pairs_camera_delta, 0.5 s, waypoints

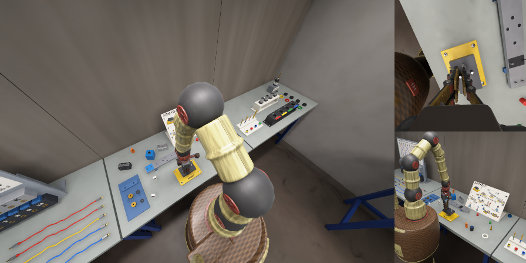R -78 265 908, -1 62 78, -32 -74 59, 6. Base. Camera 1820, 0 -63 -78

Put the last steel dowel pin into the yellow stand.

position x=+0 y=+4 z=+6 rotation rx=+0.0 ry=+0.0 rz=+0.0 grip=-6 | base forward=+0 left=+0 turn_left=+0.0
